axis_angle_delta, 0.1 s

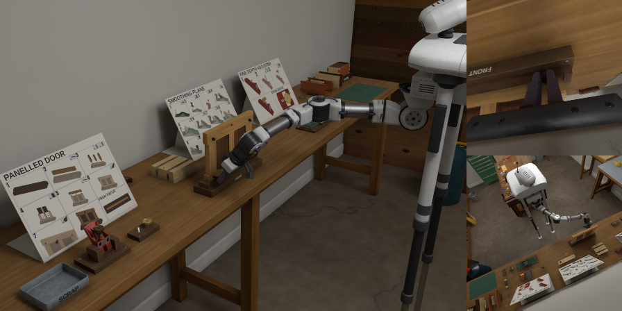R 806 482 63, 58 -1 -81, 1 100 0, 10. Base. Camera -194 1904 931, 51 -76 -41, -83 -55 0

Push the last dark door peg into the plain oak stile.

position: 0.2 -0.1 0.0; rotation: 0.24 -0.92 -0.32 0.1; gripper: 0.0
base: 0.0 0.0 0.0
